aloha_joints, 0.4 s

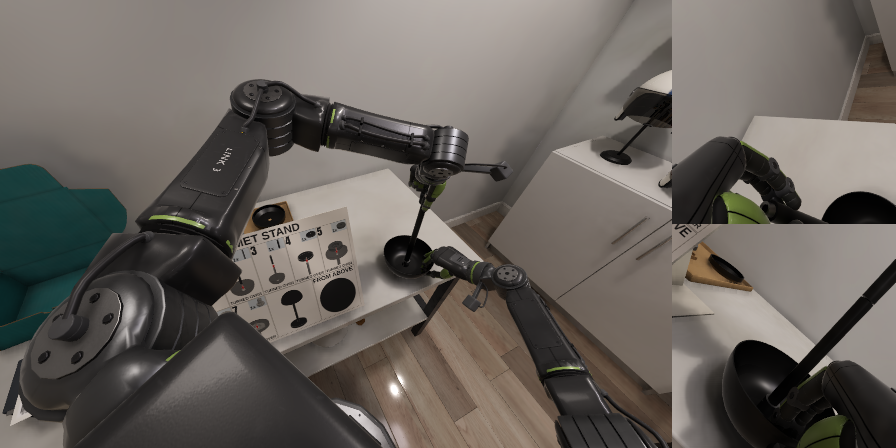R joints 47 5 -50 46 92 -47 -72, 571 68 50, 9 35 -93, 25 90 37, 0, tips 15 38 124, 23 51 124, 7 52 126, -10 43 56, -22 41 51. L joints 102 30 -106 93 62 -75 87, 587 142 269, 0 0 -100, -95 -32 0, 8, tips 17 -35 123, 23 -57 124, 7 -59 125, -10 -43 56, -22 -42 51. Torso joints 465. Base. Head 37 46. Camera 89 49 674, 55 41 -73, 60 -80 0
[1.780, 0.524, -1.855, 1.615, 1.089, -1.313, 1.527, 0.08, 0.017, -0.035, 0.123, 0.023, -0.057, 0.124, 0.007, -0.059, 0.125, -0.010, -0.043, 0.056, -0.022, -0.042, 0.051, 0.829, 0.081, -0.867, 0.797, 1.613, -0.824, -1.252, 0.00, 0.015, 0.038, 0.124, 0.023, 0.051, 0.124, 0.007, 0.052, 0.126, -0.010, 0.043, 0.056, -0.022, 0.041, 0.051, 0.465, 0.000, 0.000, 0.000, 0.644, 0.810]

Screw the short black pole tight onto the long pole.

[1.779, 0.697, -1.856, 1.596, 1.396, -0.846, 0.571, 0.00, 0.015, -0.045, 0.120, 0.023, -0.054, 0.123, 0.006, -0.053, 0.122, -0.010, -0.043, 0.056, -0.021, -0.041, 0.051, 0.830, 0.084, -0.869, 0.804, 1.611, -0.825, -1.243, 0.01, 0.016, 0.049, 0.120, 0.022, 0.045, 0.122, 0.006, 0.047, 0.123, -0.011, 0.042, 0.056, -0.021, 0.041, 0.051, 0.462, 0.000, 0.000, 0.000, 0.644, 0.810]
